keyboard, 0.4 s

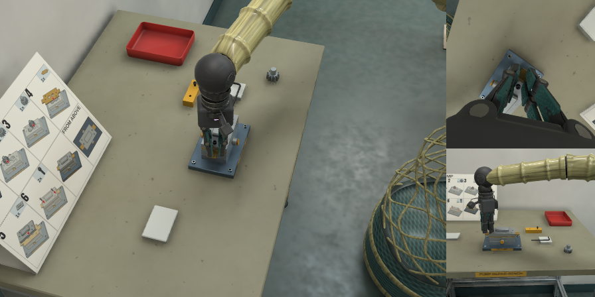R -17 1038 898, 0 100 0, -100 0 -6, 15. Camera 1132, 0 76 65, 100 0 0

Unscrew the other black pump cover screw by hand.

> a16 w7 e48 x1
